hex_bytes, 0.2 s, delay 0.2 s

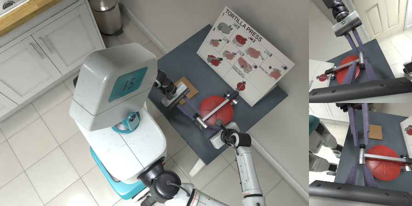R 206 1182 337, -32 85 42, 79 -1 61, 22. L 146 1148 399, 66 60 -45, -73 37 -58, 29. Base. Camera 1241, -4 93 37, 100 4 0

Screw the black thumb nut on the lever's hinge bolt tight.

800800800800800800FFF7B876D83B7ED8047EFEF0800800800
